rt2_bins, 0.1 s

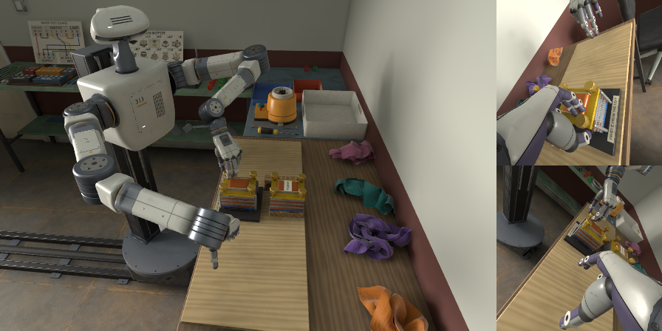R 628 -298 142, 0 1 -100, -41 91 0, 96, tips 15 -10 123, 24 103 125, 6 105 125, -10 40 66, -21 39 60. L 462 -12 131, 2 -1 -100, -90 43 -2, 34, tips 15 -22 124, 24 -71 126, 6 -71 125, -10 -40 66, -21 -39 59. Base. Camera 963 -698 807, -41 68 -61, 86 50 -2

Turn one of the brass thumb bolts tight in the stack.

0 128 128 128 128 128 128 0 128 128 128 128 128 128 128 128 128 128 128 128 128 128 128 128 128 128 127 129 169 164 128 128 128 128 128 128 128 128 128 128 128 128 128 128 128 128 128 128
